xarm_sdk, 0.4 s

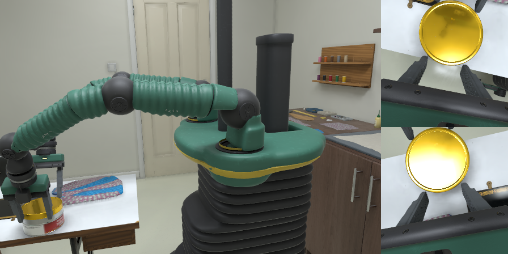R 657 -106 76, 3 34 -94, 100 0 3, 70. L 657 31 76, 3 -34 -94, -100 0 -3, 70. Base. Camera 361 905 520, -22 -95 -23, -97 23 -3
right.set_servo_cartesian([656.8, -106.0, 76.1, 177.9, -19.7, 90.4])
right.set_gripper_position(542)
left.set_servo_cartesian([656.7, 30.6, 75.6, -178.2, -19.7, -90.8])
left.set_gripper_position(539)
base.move(0.0, 0.0, 0.0)

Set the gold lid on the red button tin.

right.set_servo_cartesian([658.2, -105.0, 71.7, 179.7, -20.2, 89.9])
right.set_gripper_position(539)
left.set_servo_cartesian([658.1, 29.8, 70.8, -179.9, -20.2, -90.1])
left.set_gripper_position(537)
base.move(0.1, -0.1, 0.0)
